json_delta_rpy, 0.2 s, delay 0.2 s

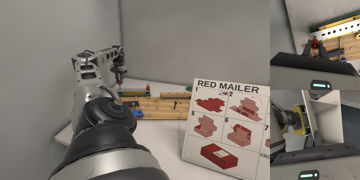R 242 -111 174, -46 35 -81, 87 0 -49, 3. L 146 754 109, -1 0 -100, 69 -73 0, 24. Base. Head 74 29. Camera 66 87 405, 25 84 -48, 96 -28 0

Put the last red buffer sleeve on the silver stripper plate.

{"right": {"grip": 0.00}, "left": {"position": {"x": -0.1, "y": -0.1, "z": -16.6}, "grip": 0.00}}
